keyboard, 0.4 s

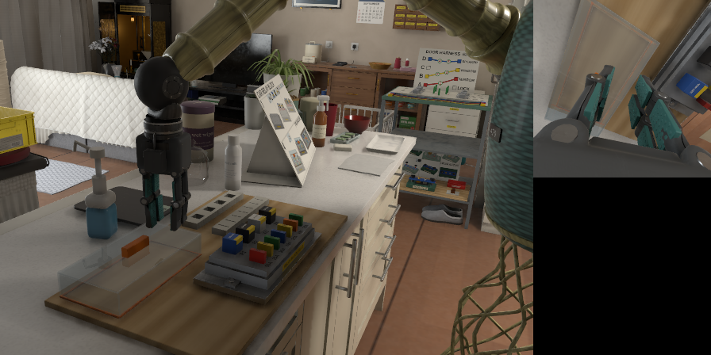R -163 350 801, 1 100 0, 98 -1 -21, 32. Base. Camera 472, 1 32 95, 100 -4 0

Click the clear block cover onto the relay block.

> a43 f9 s23 e11
